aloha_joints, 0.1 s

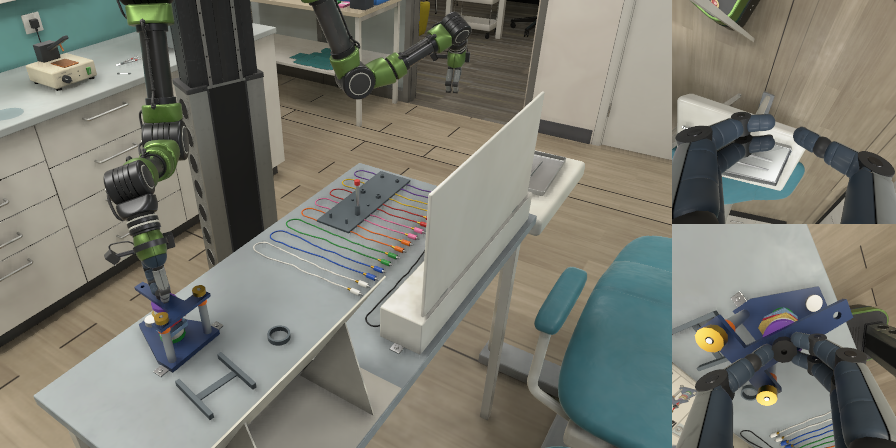R joints 29 11 97 16 -72 156, 542 -443 134, -1 1 -100, -100 9 1, 17, tips 0 -19 144, 12 16 146, -12 14 146. L joints 74 13 102 -30 -89 -134, 163 709 181, 0 0 -100, -60 80 0, 17, tips 0 18 130, 12 -17 131, -12 -16 130. Torso joints 756. Base. Camera 1532 -634 909, -71 44 -55, 55 84 -3
[1.296, 0.232, 1.784, -0.530, -1.550, -2.342, 0.14, 0.000, 0.018, 0.130, 0.012, -0.017, 0.131, -0.012, -0.016, 0.130, 0.508, 0.199, 1.690, 0.281, -1.261, 2.724, 0.13, 0.000, -0.019, 0.144, 0.012, 0.016, 0.146, -0.012, 0.014, 0.146, 0.756, 0.000, 0.000, 0.000]

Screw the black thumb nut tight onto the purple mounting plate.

[1.296, 0.233, 1.783, -0.530, -1.550, -2.342, 0.14, 0.000, 0.017, 0.130, 0.012, -0.018, 0.131, -0.012, -0.016, 0.130, 0.485, 0.184, 1.712, 0.178, -1.221, 2.881, 0.03, 0.000, -0.020, 0.144, 0.012, 0.017, 0.146, -0.012, 0.015, 0.146, 0.756, 0.000, 0.000, 0.000]
